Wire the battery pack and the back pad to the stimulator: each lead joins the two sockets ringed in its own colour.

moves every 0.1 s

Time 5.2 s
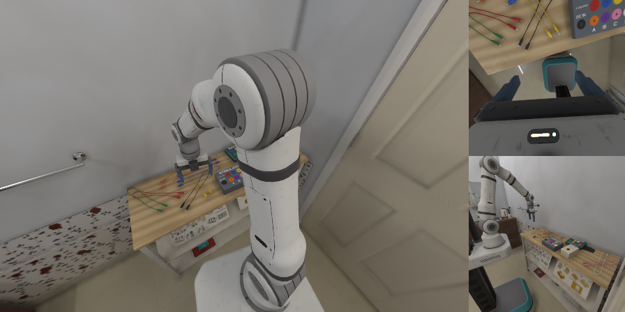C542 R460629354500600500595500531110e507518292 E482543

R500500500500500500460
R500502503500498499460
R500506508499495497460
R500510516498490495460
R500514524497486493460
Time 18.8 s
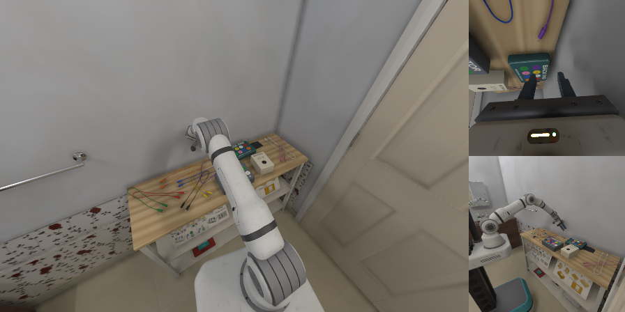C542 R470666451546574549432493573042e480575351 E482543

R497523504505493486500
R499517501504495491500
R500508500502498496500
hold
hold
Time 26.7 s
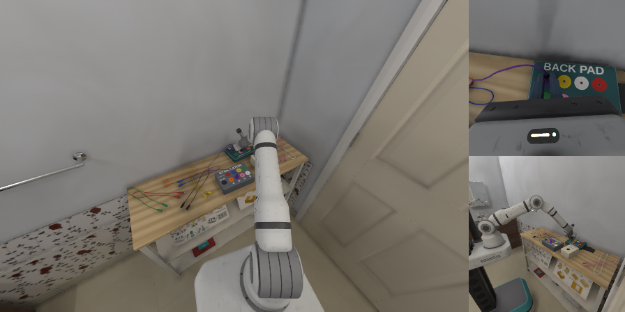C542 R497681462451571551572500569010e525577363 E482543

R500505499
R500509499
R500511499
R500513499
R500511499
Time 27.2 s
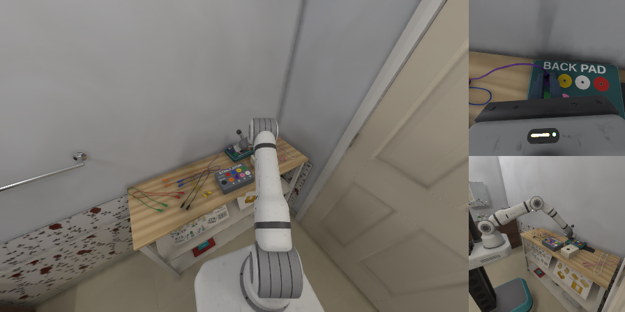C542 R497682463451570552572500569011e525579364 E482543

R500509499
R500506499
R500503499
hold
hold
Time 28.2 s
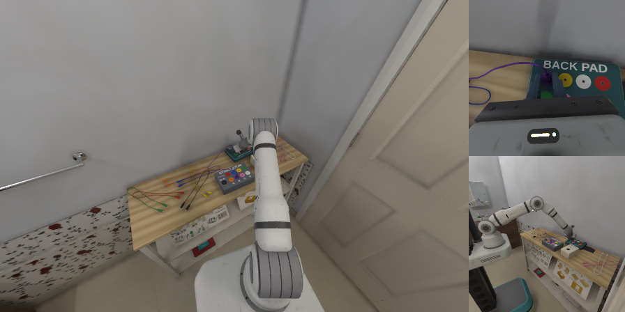C542 R497683462451571551572500569020e525579364 E482543

R506489494498499498500
R512480488496498495500
R517466483494498491500
R518457480493498489500
R517450482492497487500
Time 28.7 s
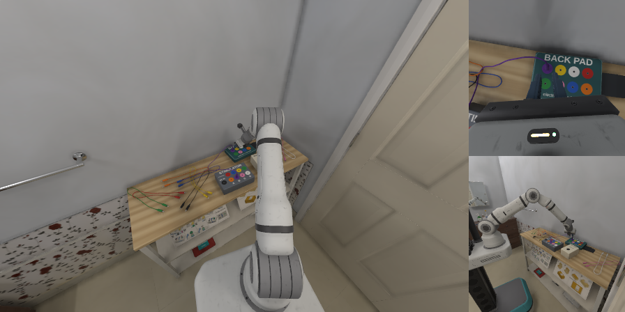C542 R504668455460581543570497571020e526566358 E482543

R514447484491496487500
R510445488490497487500
R505447488490497487500
R496460483491497486500
R488476476491497486500
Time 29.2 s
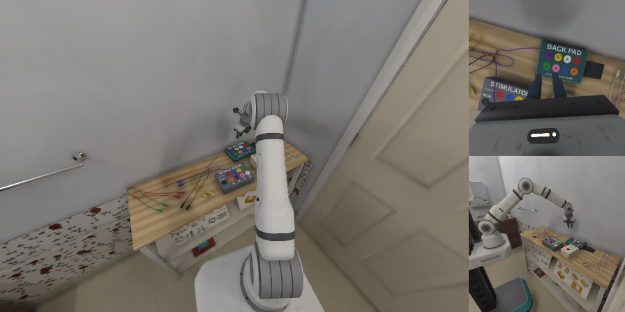C542 R506644447478594527564493576020e522551348 E482543

R481491469491497487500
R477499465491497487500
R473505461491497487500
R471509460491497487500
R470513459491497488500
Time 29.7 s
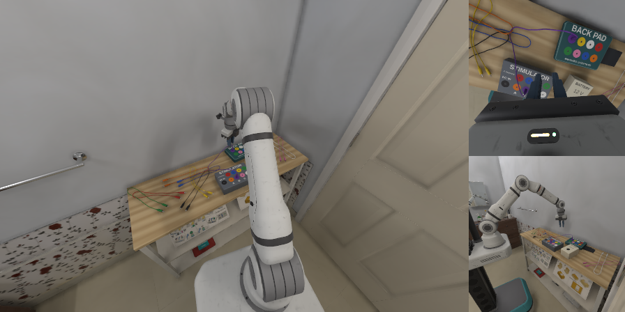C542 R493645428500599511558491581020e510545341 E482543

R470515458491497488500
R469517457491497487500
R469518457491497487500
R469519458490497487500
R470519458490497487500
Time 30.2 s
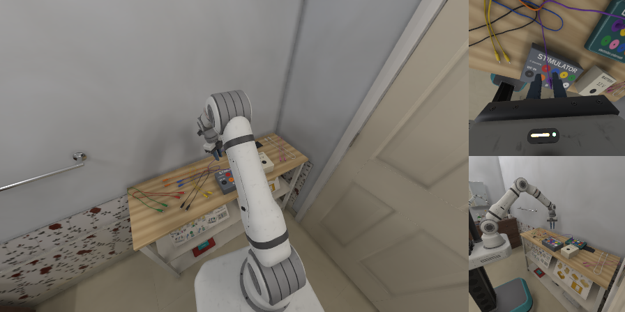C542 R477655406523597495552492585020e496546338 E482543

R471520460491497488500
R472521461491497488500
R474522463491497488500
R475524467491497487500
R480526473491497487500
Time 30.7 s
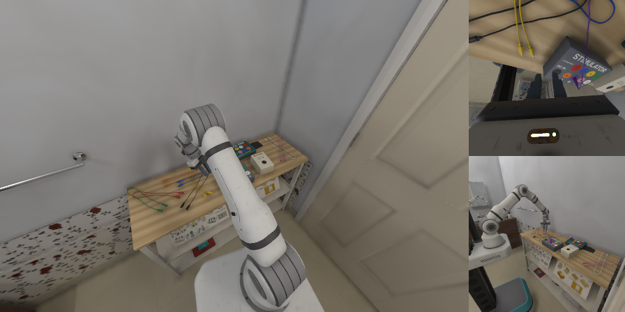C542 R463666387545588482546495589020e479555337 E482543

R485528479491497488500
R490529484491497488500
R492528488491497488500
R495527493493497489500
R498523497494498491500
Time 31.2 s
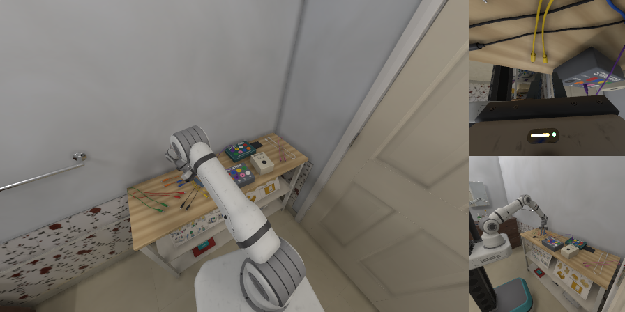C542 R458679381562574474541499591020e466575342 E482543

R500514499
hold
hold
R500499500500500500500
hold
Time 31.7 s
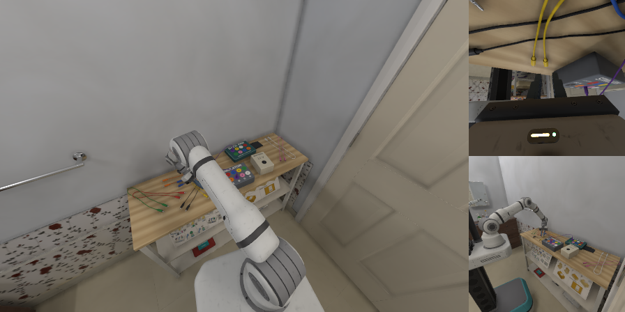C542 R458683381565571472540500592020e464580343 E482543

hold
R509513495500501500500
R517525492
R518527492500501500500
R513519495
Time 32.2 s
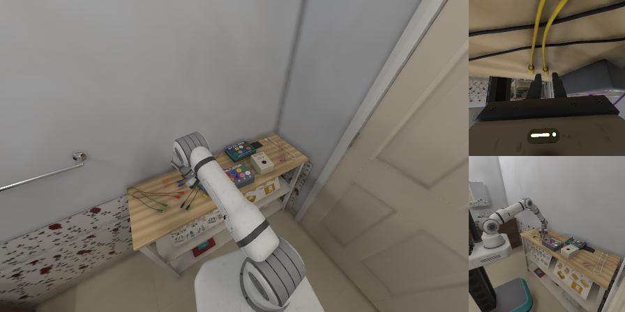C542 R464692378565571471541500591020e465582344 E482543

R507513497
R502508499
R500504499
hold
hold
R500502500500500500480
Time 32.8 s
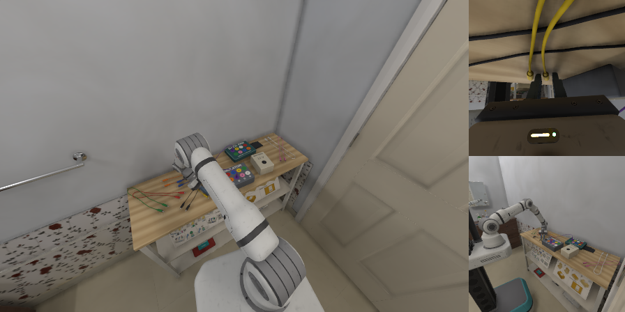C542 R465694378565571471541500591020e465584346 E482543

hold
hold
hold
R500502499
hold
hold
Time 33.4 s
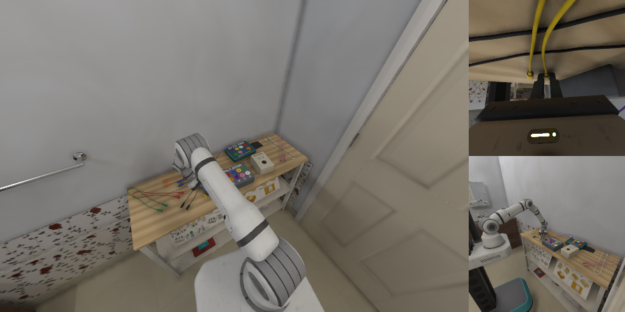C542 R465694378565570471541500591011e464584346 E482543

hold
R500495500502500504500
R501488500504501508500
R503478502506501512500
R505471503508501515500
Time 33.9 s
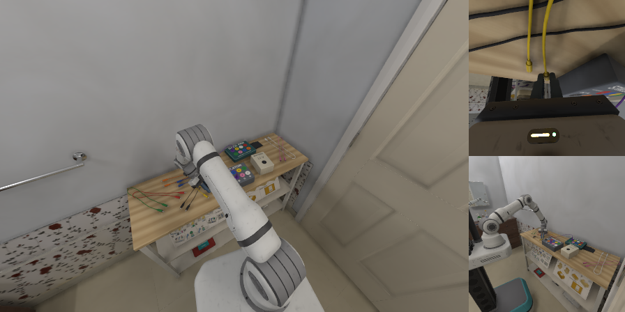C542 R466688378555580476542499591011e468575344 E482543

R507467506509502517500
R511466509509502517500
R514467512509501517500
R516469513509501517500
R519471515509502517500
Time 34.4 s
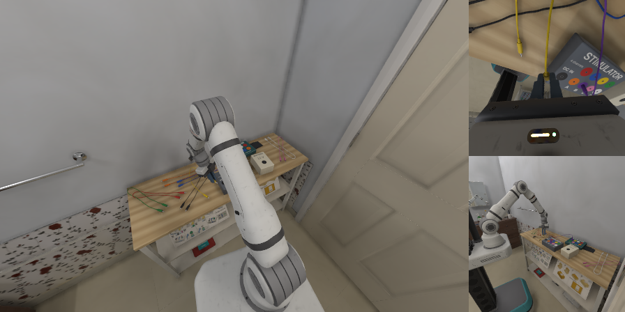C542 R472672383527596489545497589011e485549336 E482543

R521474517509502517500
R523477518509501517500
R524479519509501517500
R525481520509502517500
R526484521509502517500
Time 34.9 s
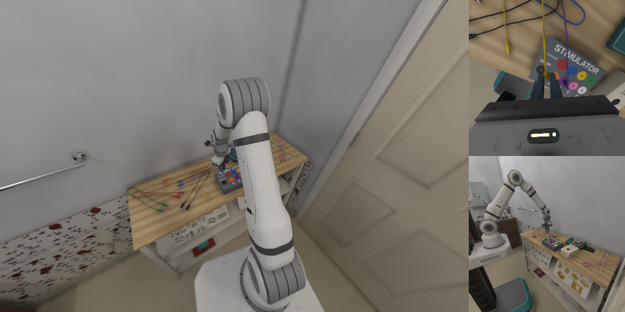C542 R485660393496600505549497587011e504536329 E482543

R528488522510501517500
R529491522510501517500
R529496523509501517500
R528501522509501517500
R527509522509501517500
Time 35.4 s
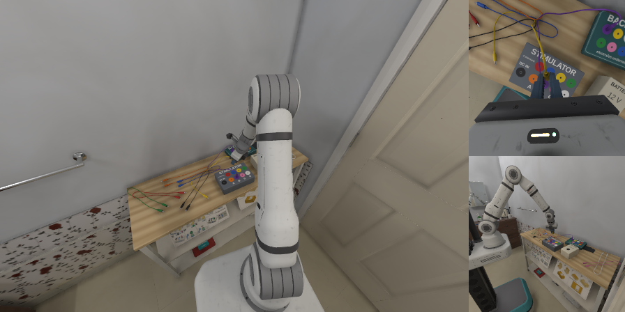C542 R500658404467592522551498586011e520534330 E482543

R525516520510502517500
R518522515510502517500
R512525510510501517500
R506522506509501515500
R503517503507501512500
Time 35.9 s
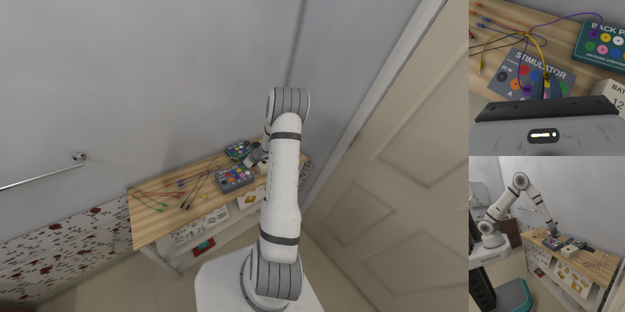C542 R507670410444574536554500584011e532545342 E482543

R501509501504501507500
hold
hold
hold
hold
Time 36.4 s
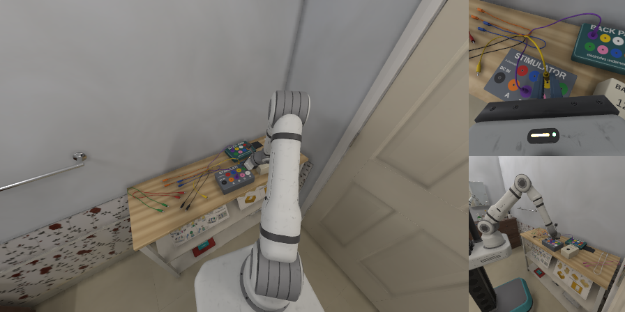C542 R507671410441571538554500584011e535548344 E482543

R500507499
R501513498
R501514498
R501510499
R500505500
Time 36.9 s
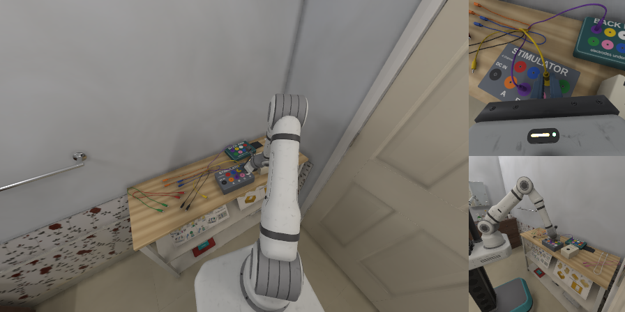C542 R507676410441571538554500584011e535551347 E482543

R499503501
R499504500
R499505500
hold
hold
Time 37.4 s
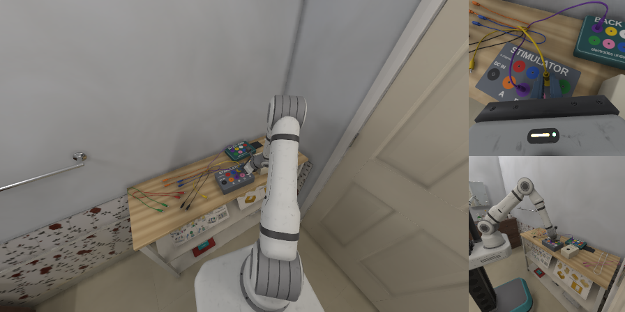C542 R507678410441571538554500584011e535552348 E482543

hold
hold
R500505500
R500509500
R499512500
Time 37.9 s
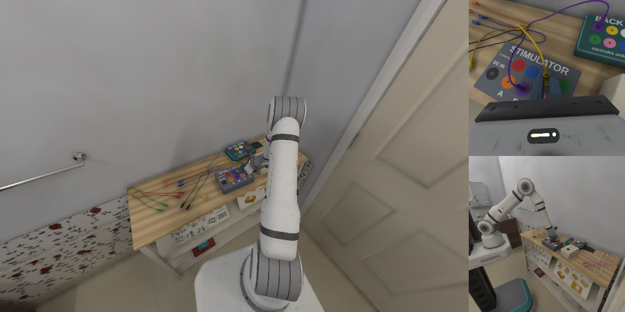C542 R507679410440570539554500584011e536553349 E482543

R499513500
R499511500
hold
R499506500
R499503500
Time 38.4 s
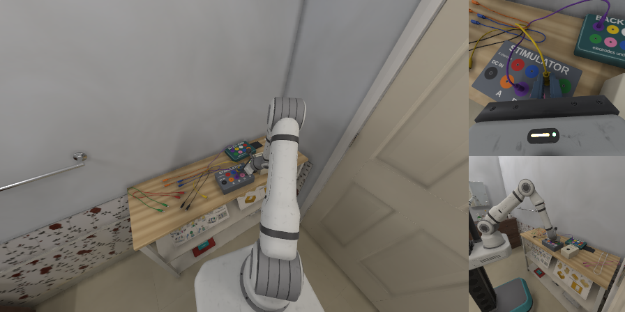C542 R507680410440570539554500584011e536554350 E482543

hold
hold
hold
hold
R499503500499500499510
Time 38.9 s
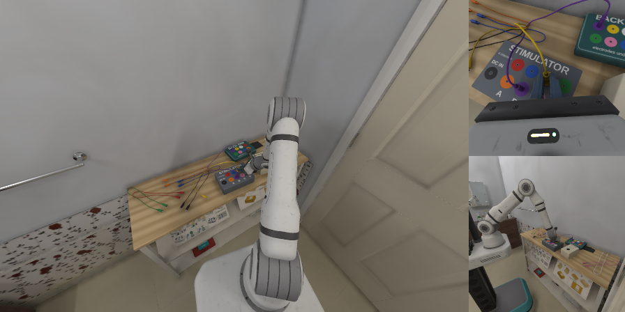C542 R507680410440570539554500584011e536554350 E482543

R499503500499500499509
hold
R500501500
R502497498
R508489495499500497500
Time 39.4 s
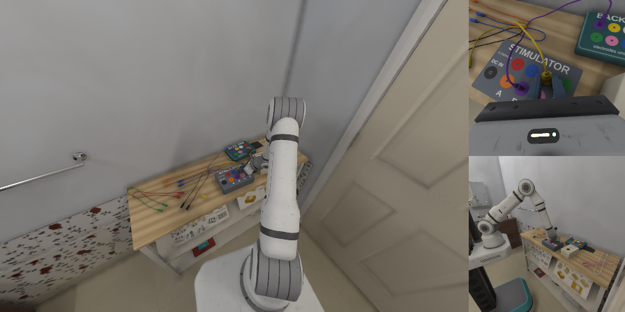C542 R508680410441571538554500584020e536554349 E482543

R515479491497500494500
R521465487494499491500
R523456485493499489508
R521450487492500487500
R517447489492500487500
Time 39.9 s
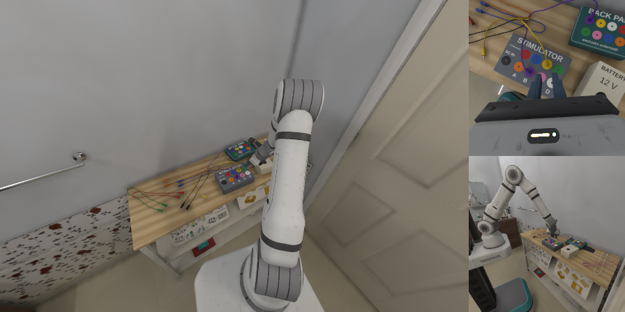C542 R518659403455585529554499584020e535537334 E482543

R512445492492500486500
R505448493491500486500
R493462492491500486500
R482478490491499487500
R473493488492499487500
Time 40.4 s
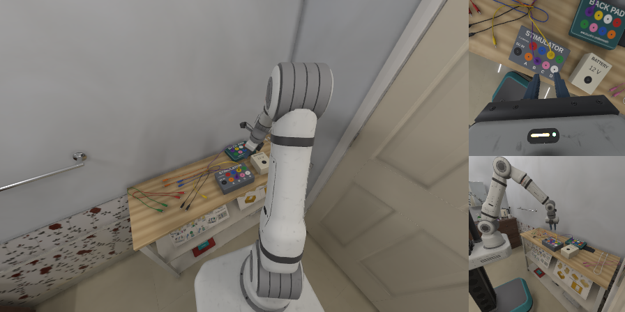C542 R515640399477596516553499585028e527526317 E482543

R467501486492500487500
R462508484492500487500
R460512485492500487500
R459516484492500487500
R458517484492500487500
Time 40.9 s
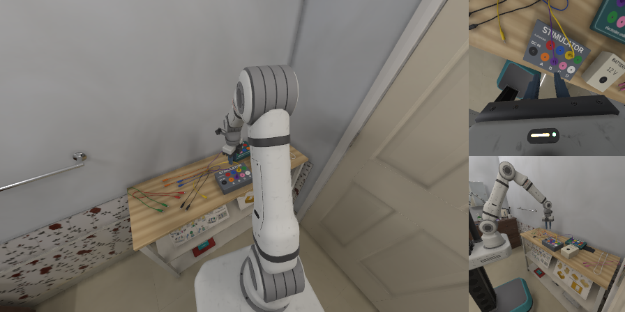C542 R497644392498600503553498585028e513528319 E482543

R457519483491500487500
R456519483492500488500
R457521483492500488500
R458521483492500487500
R459522484492500487500
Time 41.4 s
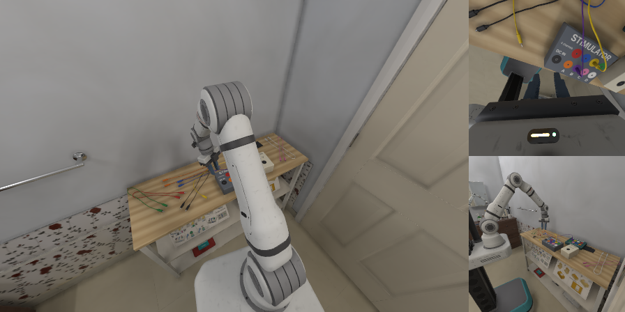C542 R475655383522597488552499585028e494538327 E482543

R460523485492500487500
R463524486492500488500
R467526487492500488500
R473528489492500487500
R479529491492500487500
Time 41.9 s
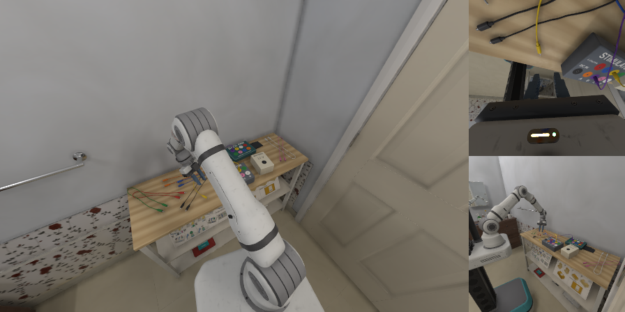C542 R457668377543586475552499585028e474557335 E482543

R485529494492500487500
R490529496492499488500
R494527497493499490500
R498522498495500492500
R500512499497500495500
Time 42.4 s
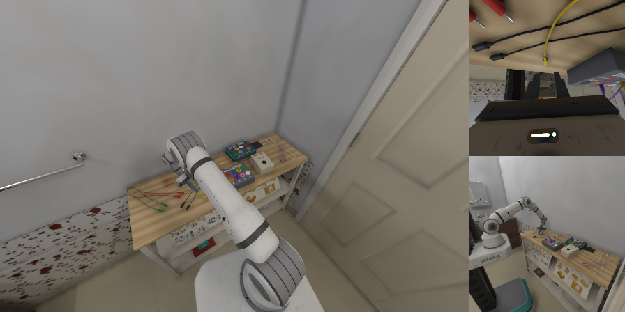C542 R452682374561571464551499586028e462579341 E482543

hold
R500500500
hold
R502503499
R509515495
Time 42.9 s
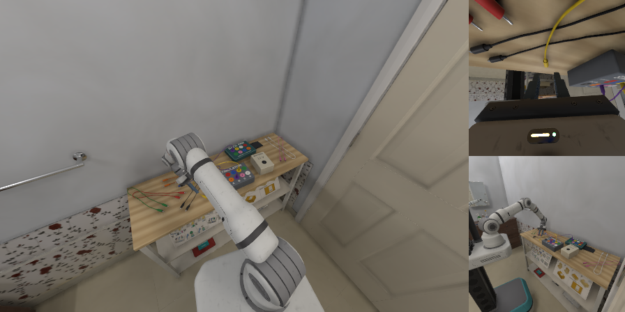C542 R452684374561571464551500586028e462581342 E482543

R516525490500500501500
R516525490
R512519493
R506512497
R502507499
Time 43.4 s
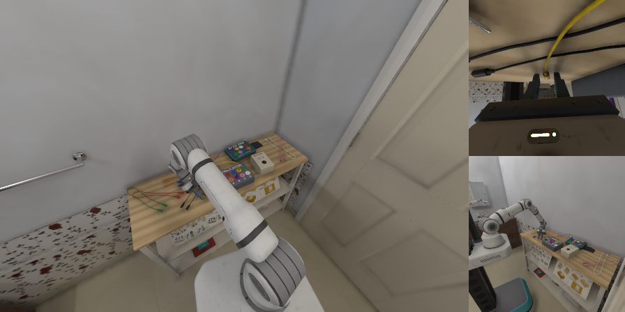C542 R458694371561571464551500586028e462584343 E482543

R500503500
R500502500
R500502500500500500472
hold
hold
hold
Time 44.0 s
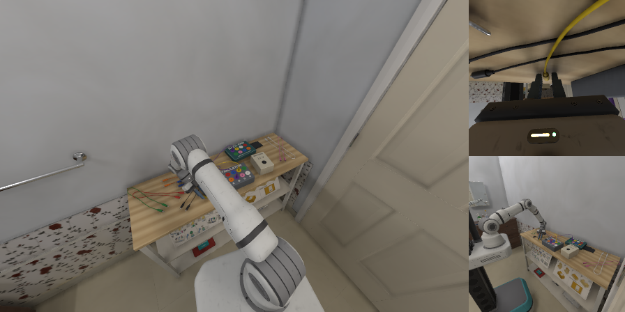C542 R458694371561571464551500586018e462584344 E482543

hold
hold
hold
hold
R501493501503501503500
R502482503505502506500
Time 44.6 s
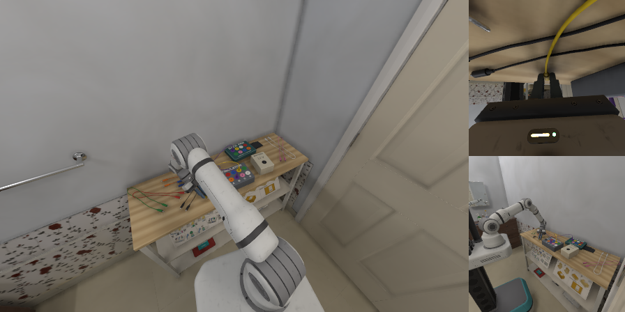C542 R458692371559573466552499586010e463583343 E482543

R506469511509503510500
R510464520512504513500
R514464531513504514500
R518468539513504514500
R521473544513504514500
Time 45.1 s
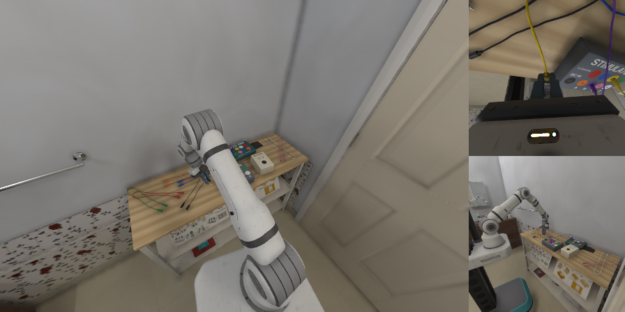C542 R465676385537591480558494581010e477560340 E482543

R522478547514504514500
R523482548514505514500
R523485549514505514500
R524488550514504514500
R524490550514504514500
